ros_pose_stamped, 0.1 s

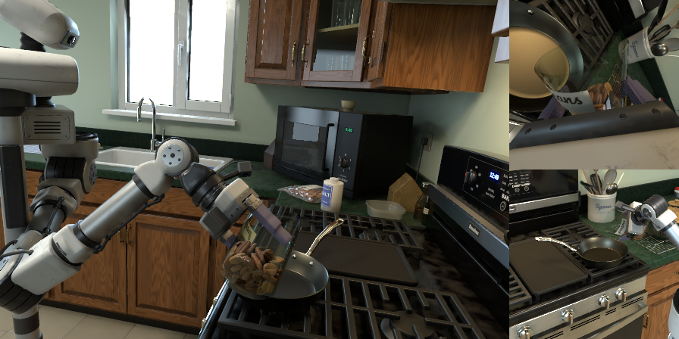R 461 -583 160, 47 -64 -61, 5 -67 74, 94. Camera 121 -1009 417, 56 80 -21, 82 -56 7
pose: {position: {x: 0.4608, y: -0.5830, z: 0.1598}, orientation: {x: 0.890, y: 0.118, z: 0.214, w: 0.386}}
gripper: {position: 0.0937}

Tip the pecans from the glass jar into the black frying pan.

pose: {position: {x: 0.4604, y: -0.5826, z: 0.1609}, orientation: {x: 0.889, y: 0.119, z: 0.213, w: 0.387}}
gripper: {position: 0.0838}
